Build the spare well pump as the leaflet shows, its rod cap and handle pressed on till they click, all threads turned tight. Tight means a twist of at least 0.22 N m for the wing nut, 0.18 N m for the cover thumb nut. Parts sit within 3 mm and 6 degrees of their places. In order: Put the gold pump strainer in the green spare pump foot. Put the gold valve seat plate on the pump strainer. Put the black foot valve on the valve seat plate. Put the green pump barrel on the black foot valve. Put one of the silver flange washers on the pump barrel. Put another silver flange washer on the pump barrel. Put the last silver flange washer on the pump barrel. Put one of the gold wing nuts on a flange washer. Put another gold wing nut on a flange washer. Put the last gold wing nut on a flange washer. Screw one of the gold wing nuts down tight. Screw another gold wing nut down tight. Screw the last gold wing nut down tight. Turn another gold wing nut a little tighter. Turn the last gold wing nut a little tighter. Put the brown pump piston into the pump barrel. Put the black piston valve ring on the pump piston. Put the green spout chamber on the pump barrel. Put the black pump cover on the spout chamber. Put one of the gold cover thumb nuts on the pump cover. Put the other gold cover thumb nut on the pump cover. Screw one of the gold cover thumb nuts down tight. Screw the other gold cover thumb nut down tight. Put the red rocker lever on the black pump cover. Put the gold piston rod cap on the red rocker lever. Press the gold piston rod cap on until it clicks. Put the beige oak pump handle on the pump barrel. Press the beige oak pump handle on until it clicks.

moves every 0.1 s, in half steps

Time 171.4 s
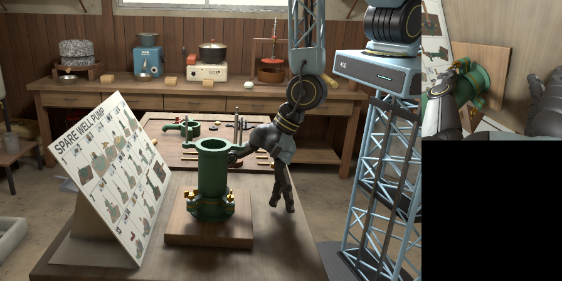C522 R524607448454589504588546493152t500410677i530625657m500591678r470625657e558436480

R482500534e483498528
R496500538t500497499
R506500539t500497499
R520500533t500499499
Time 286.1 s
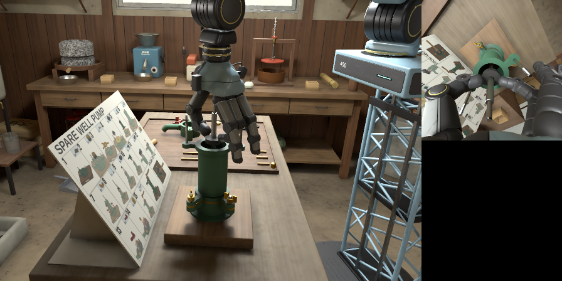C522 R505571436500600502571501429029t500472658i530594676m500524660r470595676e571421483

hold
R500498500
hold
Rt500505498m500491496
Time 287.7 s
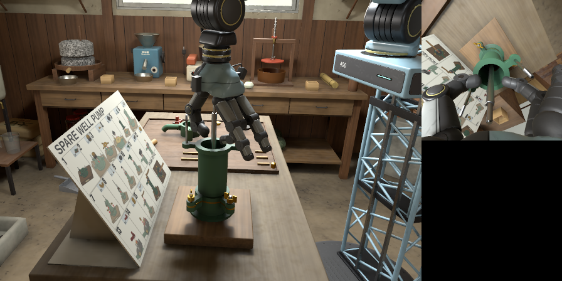C522 R505570436500600502571501429040t500467658i530624658m500530660r470623658e571421484

R500464500r500502499
R502456500
R500446500
R500438500
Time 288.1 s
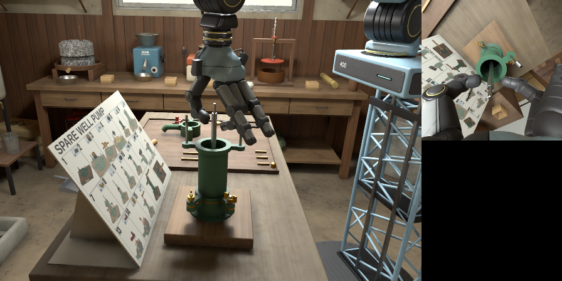C522 R505561436499600501571501429040t500467659i530625657m500530660r470625657e575416487

R500434500
R500438500e527476513
R500462502t500501499e517486506
R500488500e506496501
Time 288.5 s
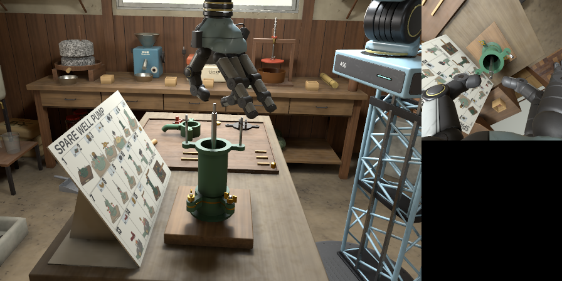C522 R505549436499600501571501429039t500467658i530625657m500530660r470625657e580411490

hold
hold
Rt500500501
Rt500493508i500495504m500507507r500495504
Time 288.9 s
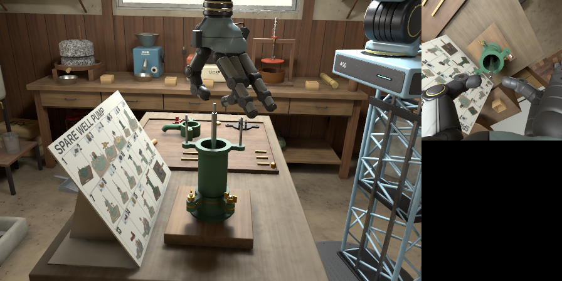C522 R505549436500600502571501429039t500468658i530625657m500530660r470625657e580411489

Rt500476518i500486511m500526517r500485512
Rt500455519i500478516m500546518r500475517
Rt500454511i500474516m500549509r500473516
Rt500464501i500479511r500480511
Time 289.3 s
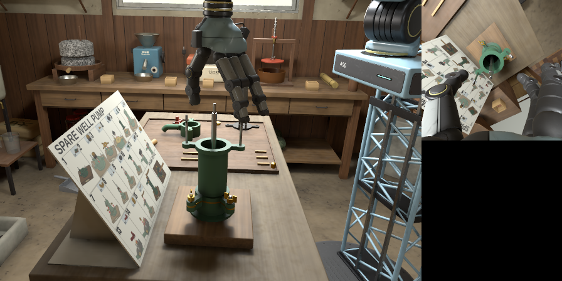C522 R505549436500600502571501429125t500428679i530603673m500576680r470601673e580411489

Rt500480497m500514498r500489505
Rm500504499
hold
R500494502500502500500t500500499i500497500m500499499r500498499
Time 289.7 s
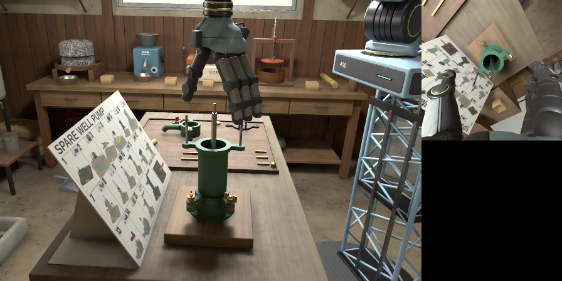C522 R505549436500600502571501429152t500408676i530591678m500590678r470590679e580411489

R500468504500510500500t500504499i500494500m500495499r500495499
R499442512500522500500t500508500i500492500m500492500r500493500
R493434545498544500500t500509500i500491500m500491500r500491500
R487446579498566500500t500510500i500490500m500490500r500490500
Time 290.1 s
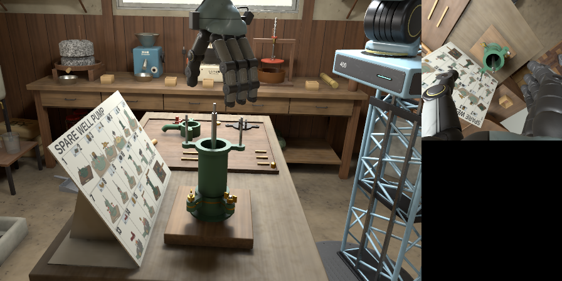C522 R504539440500600501556501417142t500416677i530582678m500581678r470582678e584407493

R482480601500578500500t500509500i500490500m500490500r500490500
R484512607500582498500t500507500i500490500m500490500r500490500
R484530603500584498500t500506500i500489500m500490500r500490500
R485534599502584500500t500506499i500490500m500490500r500490500e498500500
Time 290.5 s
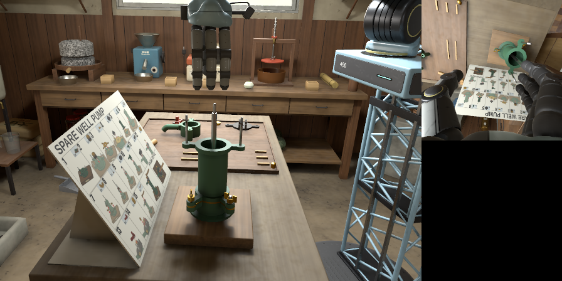C522 R501539462501600500498500400120t500425677i530568678m500568678r470568678e587404499

R487534593502584500500t500507499i500496500m500495500r500496500e496504496
R488534587502584500500t500508499i500496500m500496500r500496500e490506497
R486534585502584500500t500499500i500499500m500498500r500498500e488508499
R486532585500582500500t500509501i500492500m500492500r500492500e486510496
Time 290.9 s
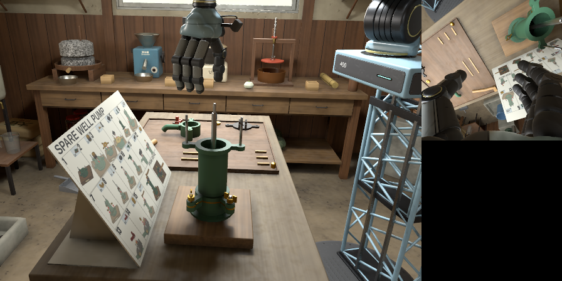C522 R498547482501600500438501422107t500432676i530563678m500562678r470563678e585405498

R488530583500582502500t500501500i500499500m500499500r500499500e485510494
R489530581502584502500t500504500m500501500
R489532579502584500500t500501499
R489532579502584500500
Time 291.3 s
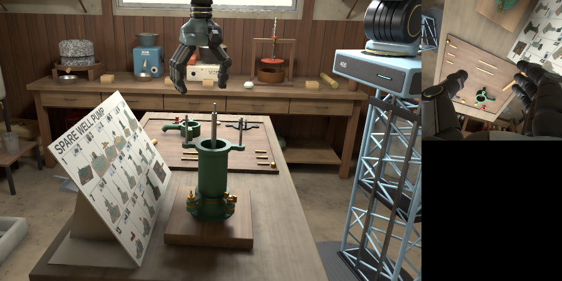C522 R495554500501600499403501475102t500435676i530561678m500561678r470561678e580408497

R487530579502584500500
R489528579500584500500
R487530579500584502500
R489530581502584502500e467530486
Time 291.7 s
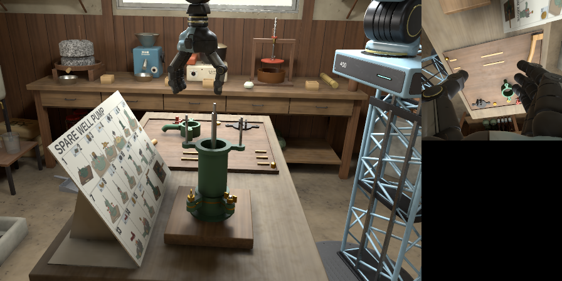C522 R493560517500600499408501539101t500436676i530561678m500561678r470561678e574412496

R489530579502582500500
R489530577502582500500
R486532583502584500500
R486532585502584500500
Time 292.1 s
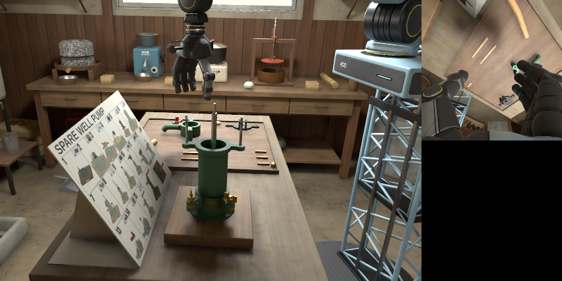C522 R490567535500600500449501586101t500436676i530561678m500561678r470561678e565420494

R488532585502584502500
R488534587502584502500e451550502
R487536591500584500500e445558506
R485540591500584500500
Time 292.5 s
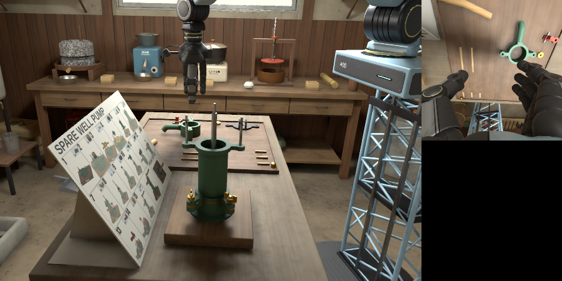C522 R488575554500600499512500599102t500436676i530561678m500561678r470561678e553432496

R485552593502582500500
R487564591502582502500
R489580577502578502500
R491590561502570500500e441590519
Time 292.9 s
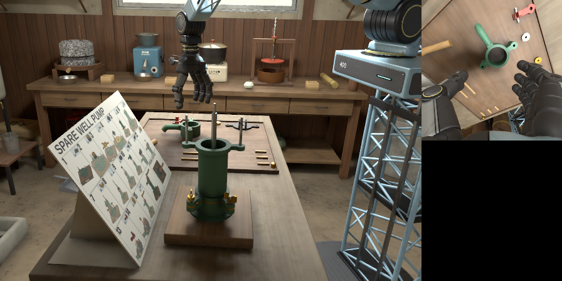C522 R485589573500600500568500574102t500436676i530561678m500561678r470561678e540448502

R496586536502548500500e454578511
R498568514502526502500e473550507
R502538504502512502500
R502516500
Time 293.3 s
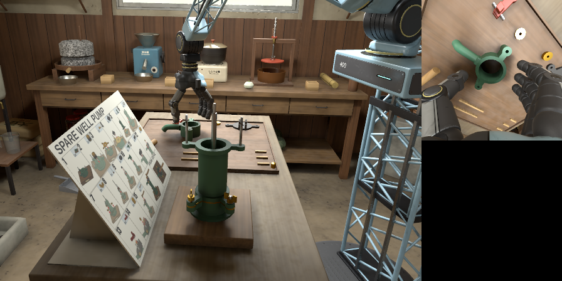C522 R484603578501600500584499554102t500436676i530561678m500561678r470561678e532460504

hold
R500502498500500500500
hold
hold
hold
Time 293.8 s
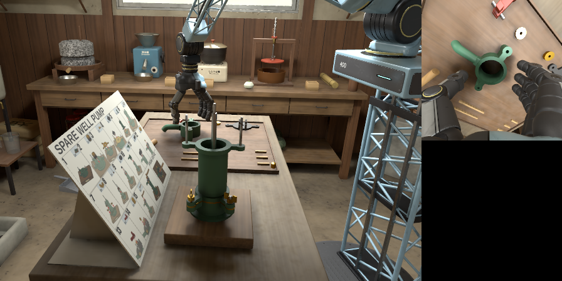C522 R484604578500600500584500553102t500436676i530561678m500561678r470561678e532461504

R502518500
R502536498500502500500
R500542498
R500536500
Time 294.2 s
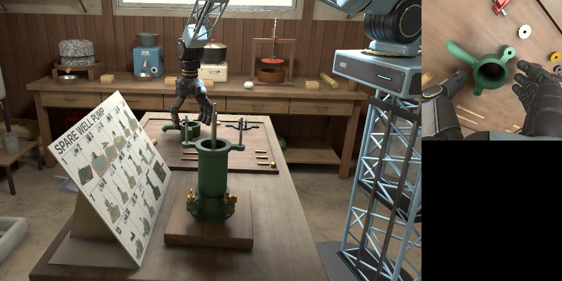C522 R484610578501600500585499553102t500436676i530561678m500561678r470561678e530465505

R502530500
R502526500
R500514500
hold
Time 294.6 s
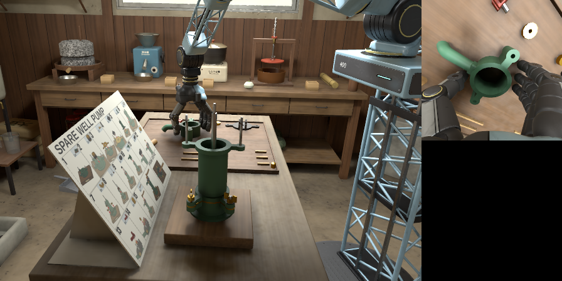C522 R484616578501600500585499553102t500436676i530561678m500561678r470561678e529468506

hold
Rt500503500i500499500m500498500r500499500
Rt500506500i500496500m500495500r500496500
hold
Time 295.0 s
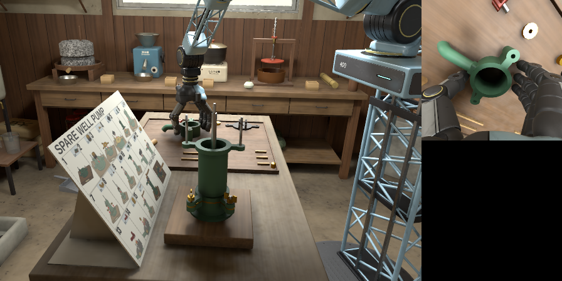C522 R484616578500600500585499553095t500440676i530559678m500558678r470559678e529468506

Ri500496500m500495500r500495500
Ri500496500m500495500r500495500
Ri500495500m500495500r500495500
Rt500502500i500495500m500495500r500495500
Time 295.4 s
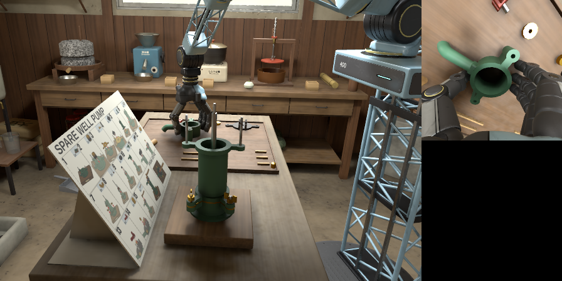C522 R484615578500600500585499553088t500442676i530554678m500552678r470554678e529468506

Rt500503500i500495500m500495500r500495500
Rt500504500i500495500m500495500r500495500
Rt500505500i500495500m500495500r500495500
Rt500505500i500495500m500495500r500495500
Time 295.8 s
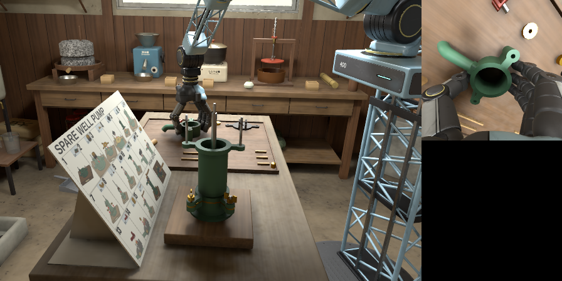C522 R484615578501600500585499553078t500446676i530548678m500548678r470548678e529468506

Rt500505500i500495500m500499500r500495500
Rt500501500i500495500r500495500
Ri500495500r500495500
Rt500499500i500495500r500495500
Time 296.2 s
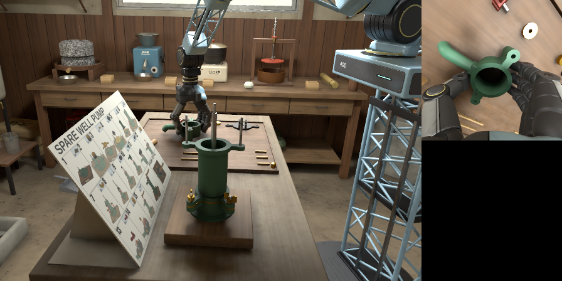C522 R484615578501600500585499553078t500447676i530543678m500548678r470542678e529468506

Ri500495500r500495500
Ri500495500m500499500r500495500
Ri500494500r500495500
Ri500494500r500494500
Ri500499500r500494500
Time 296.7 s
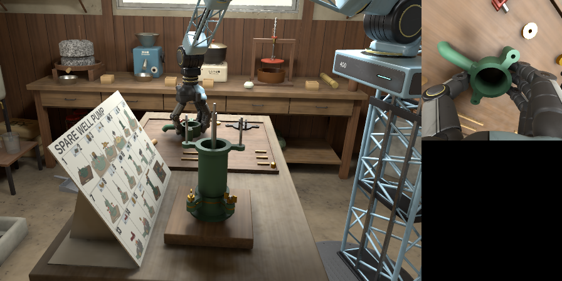C522 R484615578501600500585499553079t500446676i530536679m500548678r470535679e529468506

Rt500506500i500497499m500497500r500497499
Rt500518498i500491498m500491499r500493498
Rt500530495i500485496m500485498r500487496
R500500500t500531494i500483496m500484498r500485496
R500498500t500532493i500481495m500481497r500483496
R500490500e503498494
R500482500e505492493
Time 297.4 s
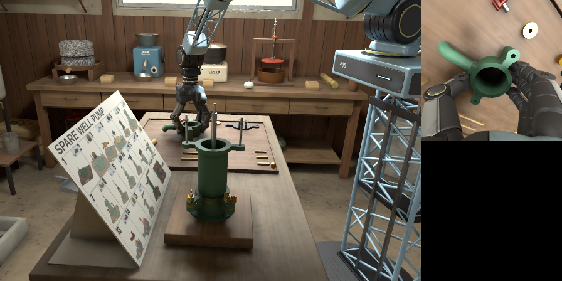C522 R484615578501600500585499553073t500450676i530535678m500546678r470533678e529468505

R500470500e509480493
R500462502e511474495
R500452502e511474495
R500456500500500502500e511476495
